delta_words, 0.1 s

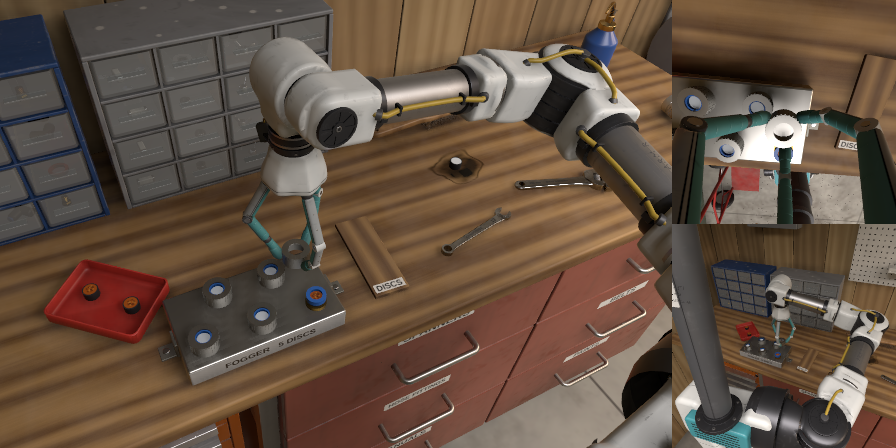R -34 637 553, 1 100 -1, 100 -1 4, 35, tips 0 -24 199, 20 12 199, -21 14 199. Camera 725, 3 72 69, 100 -4 0

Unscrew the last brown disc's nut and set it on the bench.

R left 33 down 3 away 54 cw 19 close 15t500516495i478488491m523486491
